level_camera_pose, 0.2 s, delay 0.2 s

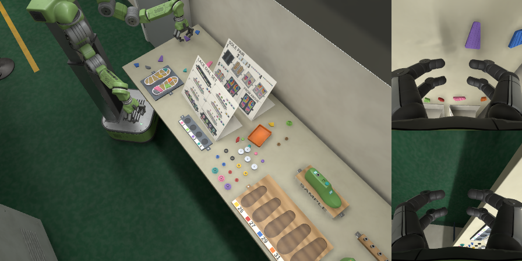R -474 1525 934, 16 98 -13, 63 0 77, 37, tips 18 -27 131, 18 26 131, -18 26 131, -18 -26 131. L -198 1533 1570, 11 98 -17, 82 1 57, 40, tips 18 28 131, 18 -28 131, -18 -27 131, -18 28 131. Base. Camera 1593, -7 88 48, 100 8 0
R381881483516598487563500577037t500500500i500500500m500500500r500500500 L450883642511598483582501557040t500500500i500500500m500500500r500500500 B500500500

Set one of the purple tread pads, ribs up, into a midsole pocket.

R381881483515598487563500577037i500499500 L453889654512598483582500558039t500500501i500499500
